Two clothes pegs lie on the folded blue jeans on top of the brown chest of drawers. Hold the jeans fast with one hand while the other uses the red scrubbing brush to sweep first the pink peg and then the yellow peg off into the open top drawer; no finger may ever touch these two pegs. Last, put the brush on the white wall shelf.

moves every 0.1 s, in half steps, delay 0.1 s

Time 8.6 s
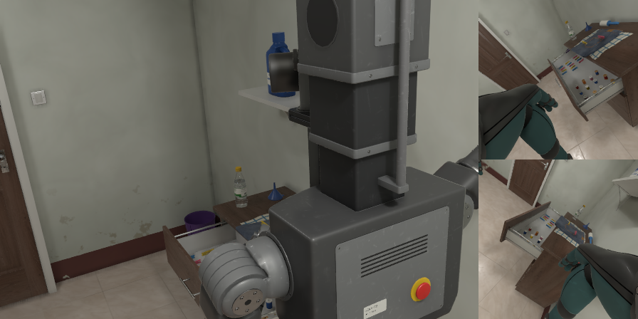C520 R598706561500600499457501590096t515488623i521606624m504606625r487607622e663587519 L499707551500600500543500410096t515512623i521394624m504394625r487393622e475698454

hold
B501500499
B504500496
B508500492
B512500488
B516500484
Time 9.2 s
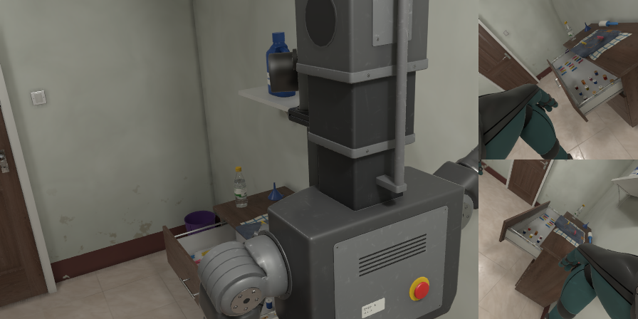C520 R599706562500600499458501591096t515488623i521606624m504606625r487607622e663587519 L500707553500600500542500409096t515512623i521394624m504394625r487393622e474698456

B520500480
B525501476
B529502472
B533502468
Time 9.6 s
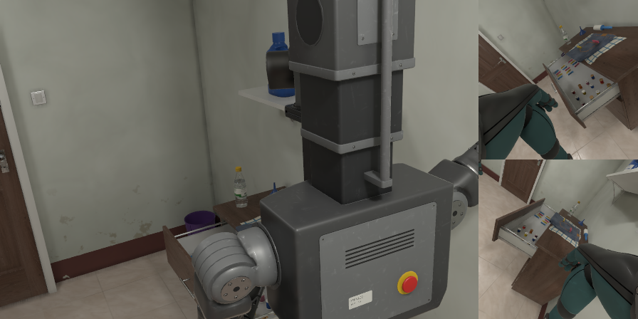C520 R602706566500600499463501593096t515488623i521606624m504606625r487607622e663587519 L502707562500600500537500407096t515512623i521394624m504394625r487393622e471698467

B537503464
B542504461
B546506458
B550508455
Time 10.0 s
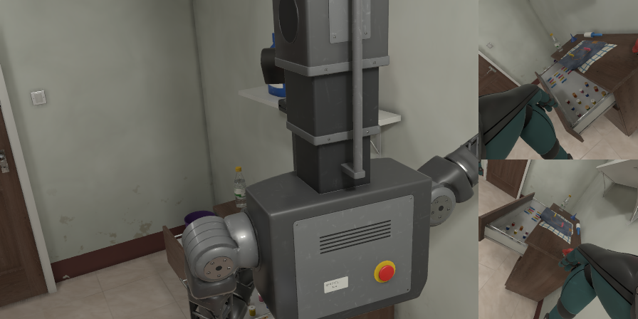C520 R606706573500600499472501596096t515488623i521606624m504606625r487607622e663587521 L507707579500600500528500404096t515512623i521394624m504394625r487393622e466698488

B553511452
B556513450
B560516448
B563519445
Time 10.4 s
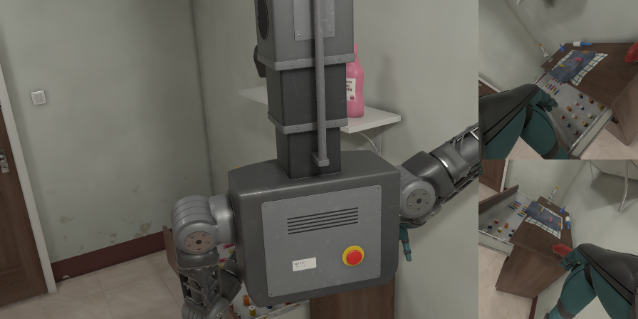C520 R609706582500600499485501599096t515488623i521606624m504606625r487607622e659587523 L512707602500600500515500401096t515512623i521394624m504394625r487393622e460698517

B565522443
B566526441
B567530440
B568534439
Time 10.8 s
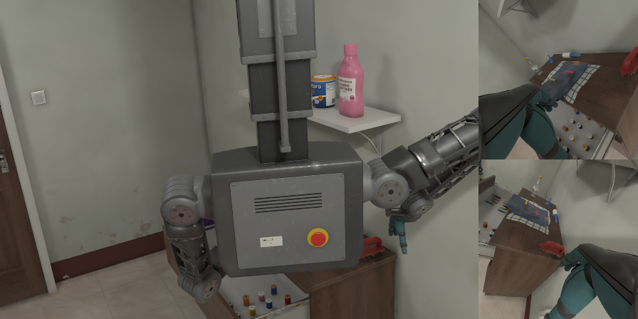C520 R612706593500600499501501600096t515488623i521606624m504606625r487607622e651587526 L519707628500600500498500400096t515512623i521394624m504394625r487393622e453698552

B569537438
B568541437
B566544437
B564547437
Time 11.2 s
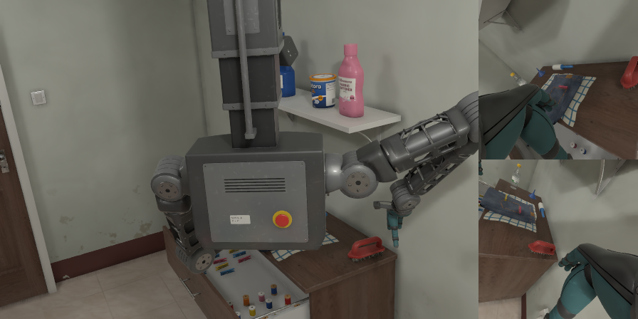C520 R611706604500600500519501598096t515488623i521606624m504606625r487607622e637587531 L525707654500600500481500402096t515512623i521394624m504394625r487393622e447698591

B562550437
B559552437
B555554438
B551555439
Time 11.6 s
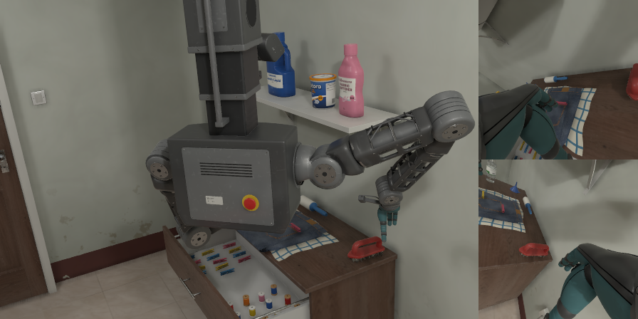C520 R605706612499600500536501593096t515488623i521606624m504606625r487607622e619587536 L530707677500600500464500407096t515512623i521394624m504394625r487393622e443698629

B548555440
B544555442
B539555444
B535554446
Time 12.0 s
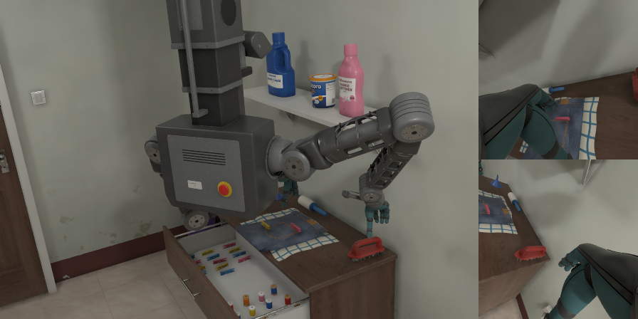C520 R598706619499600500552500586096t515488623i521606624m504606625r487607622e598587541 L535707696500600500448500414096t515512623i521394624m504394625r487393622e441698663

B532552448
B528550450
B524547453
B520544456
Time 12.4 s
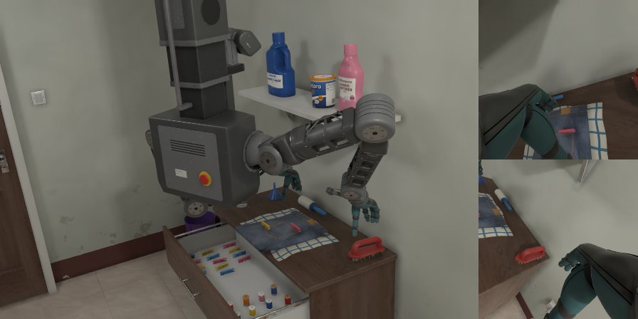C520 R588706623499600500564501577096t515488623i521606624m504606625r487607622e577587546 L538707708500600500436500423096t515512623i521394624m504394625r487393622e440698690

B517541460
B515537463
B512534466
B509530469
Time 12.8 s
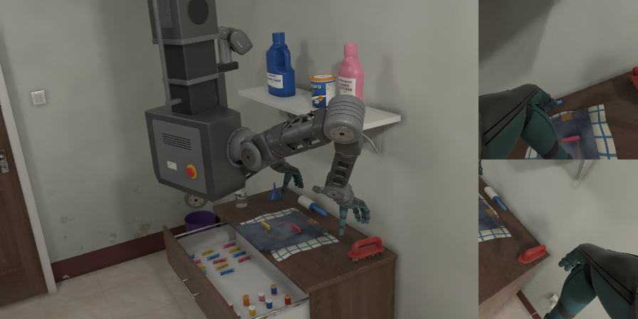C520 R579706625499600500573501569096t515488623i521606624m504606625r487607622e559587550 L539707716500600500427500431096t515512623i521394624m504394625r487393622e440698709

B508526473
B507522477
B505519481
B503515485
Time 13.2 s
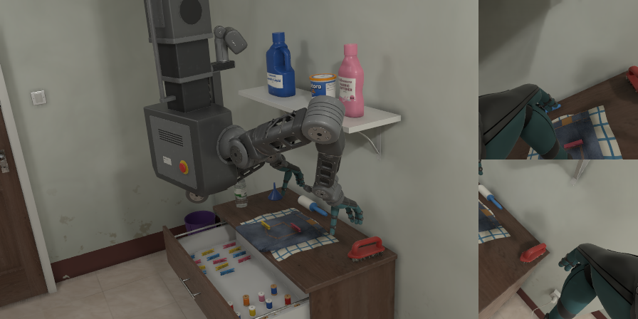C520 R573706625499600500578501563096t515488623i521606624m504606625r487607622e547587552 L541707719500600500422500437096t515512623i521394624m504394625r487393622e440698721

B502510490
B501506494
hold
hold
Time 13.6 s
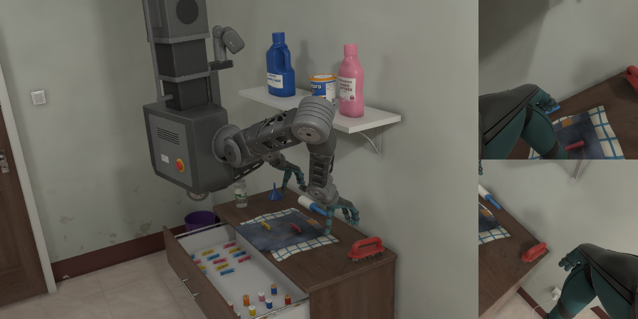C520 R570706626499600500580501560096t515488623i521606624m504606625r487607622e541587554 L540707720500600500420500440096t515512623i521394624m504394625r487393622e441698725

hold
hold
hold
R507494495504492499500t500506501i500494501m500493500r500493500 L501504504500502500500t500494501i500506501m500507500r500507500e498498513
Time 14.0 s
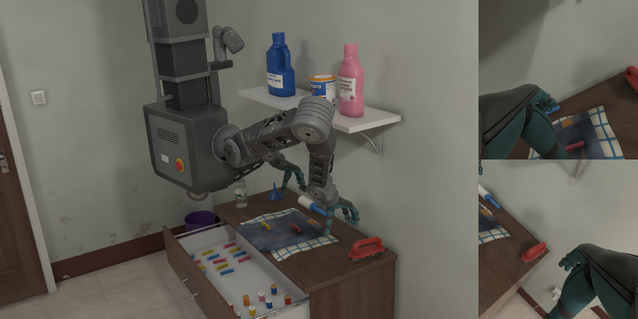C520 R570706625499600500580501560096t515488623i521606624m504606625r487607622e541587554 L540707720500600500420500440096t515512623i521394624m504394625r487393622e441698726

R514488489507484497500t500512501i500488501m500488500r500488500 L502506508500506500500t500489501i500512501m500512500r500512500e494496523
R524484485511476496500t500513501i500486501m500488500r500488500 L500510512500510500500t500487501i500514501m500512500r500512500e490494532
R527484483515470495500t500512500i500489500m500488500r500488500 L499514515500512500500t500488500i500511500m500512500r500512500e487492537
R529484482517466495500t500512500i500489500m500488500r500488500 L501516518500512500500t500488500i500511500m500512500r500512500e485492539
